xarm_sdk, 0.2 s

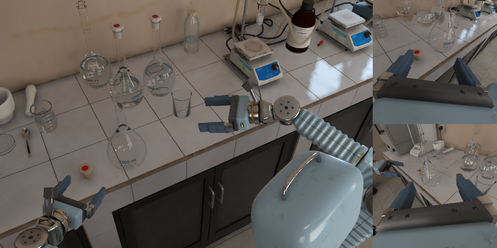R 446 -68 220, 62 74 -25, 77 -64 3, 94. L 448 311 112, 69 -67 -28, -71 -69 -9, 94. Camera -173 334 939, 61 -33 -72, -48 -88 0
right.set_servo_cartesian([445.6, -68.4, 219.8, 174.1, -75.4, 56.0])
right.set_gripper_position(850)
left.set_servo_cartesian([448.3, 311.5, 112.3, -162.2, -72.6, -62.8])
left.set_gripper_position(850)

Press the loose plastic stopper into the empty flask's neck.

right.set_servo_cartesian([475.5, -20.5, 238.5, 177.0, -78.9, 57.6])
left.set_servo_cartesian([470.5, 313.9, 101.6, -167.3, -73.1, -52.5])
